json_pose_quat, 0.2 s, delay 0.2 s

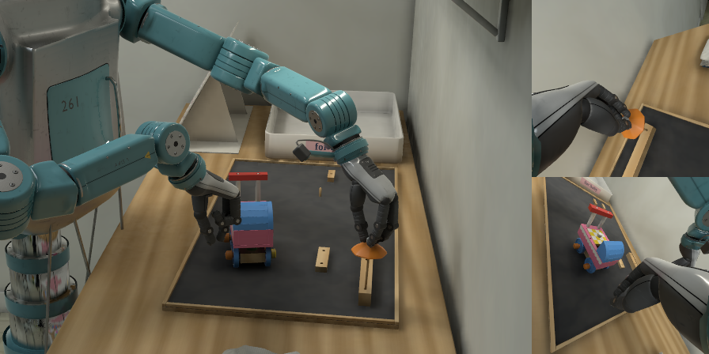R 432 -60 130, 0 0 -100, 57 82 0, 0, tips 15 37 125, 16 56 125, 6 44 74. L 681 33 136, -1 -4 -100, -97 26 0, 2, tips 15 -37 125, 24 -55 126, 6 -54 125. Base. Camera 1045 -1313 791, -36 86 -37, 92 39 1
{"right": {"position": [0.432, -0.060, 0.130], "rotation": [0.001, 0.298, 0.955, 0.001], "gripper": 0.000, "thumb": [0.015, 0.037, 0.125], "index": [0.016, 0.056, 0.125], "middle": [0.006, 0.044, 0.074]}, "left": {"position": [0.681, 0.033, 0.136], "rotation": [0.017, 0.608, -0.793, 0.012], "gripper": 0.002, "thumb": [0.015, -0.037, 0.125], "index": [0.024, -0.055, 0.126], "middle": [0.006, -0.054, 0.125]}, "base": [0.000, 0.000, 0.000]}

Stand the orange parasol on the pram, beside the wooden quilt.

{"right": {"thumb": [0.015, 0.038, 0.125], "index": [0.016, 0.056, 0.126], "middle": [0.006, 0.044, 0.075]}, "left": {"position": [0.680, 0.034, 0.172], "rotation": [0.017, 0.607, -0.795, 0.012], "gripper": 0.000, "thumb": [0.016, -0.046, 0.121], "index": [0.023, -0.051, 0.124], "middle": [0.007, -0.050, 0.124]}}
